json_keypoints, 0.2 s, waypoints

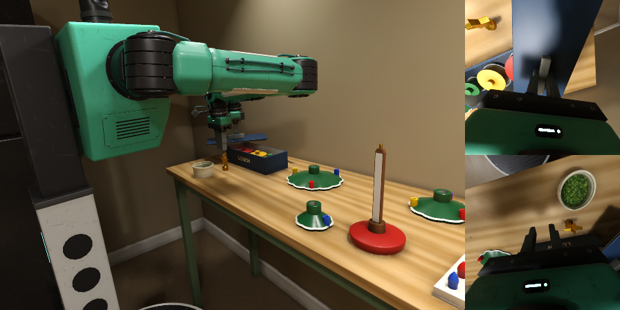R 448 59 132, 0 0 -100, 14 99 0, 27. L 654 219 118, 0 1 -100, 59 81 1, 16. Base. Camera -183 -828 393, 59 76 -27, 78 -63 -9
{"right": {"points": [447.1, 58.6, 252.0, 444.4, 35.3, 131.9, 450.8, 82.2, 132.0]}, "left": {"points": [653.9, 217.4, 237.9, 664.3, 232.9, 118.1, 643.4, 204.2, 117.8]}, "base": [0.0, 0.0, 0.000]}

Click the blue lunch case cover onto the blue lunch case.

{"right": {"points": [446.9, 58.2, 251.8, 444.3, 35.1, 131.7, 450.7, 82.0, 131.9]}, "left": {"points": [665.0, 193.4, 240.5, 672.1, 201.4, 120.5, 657.7, 187.6, 120.4]}}
